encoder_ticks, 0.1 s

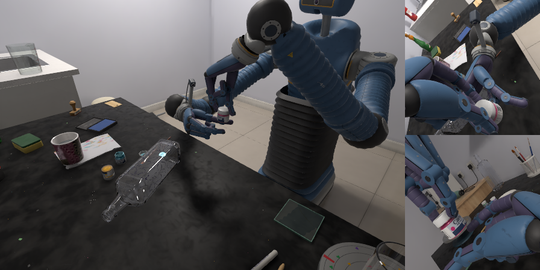R joints 76 17 -39 76 111 -47 29, 912 79 161, -38 92 -7, 92 39 9, 37, tips 16 4 143, 15 78 142, 6 34 79, -9 31 70. L joints 95 14 -32 69 74 -102 -31, 920 80 219, 0 0 -100, -26 96 0, 19, tips 16 -15 145, 16 -62 143, 7 -38 67, -9 -36 58. Torso joints 136. Camera 1340 444 459, -59 -63 -50, -72 69 -1
2910,2246,1605,2909,3313,1508,2378,37,16,4,143,15,78,142,6,34,79,-9,31,70,3124,2206,1682,2833,2891,887,1699,19,16,-15,145,16,-62,143,7,-38,67,-9,-36,58,136

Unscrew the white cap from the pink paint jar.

2930,2255,1592,2914,3296,1501,2401,37,15,4,144,15,79,143,6,34,80,-9,31,69,3124,2207,1682,2833,2891,887,1699,5,16,-33,145,17,-44,137,7,-37,66,-9,-36,58,136
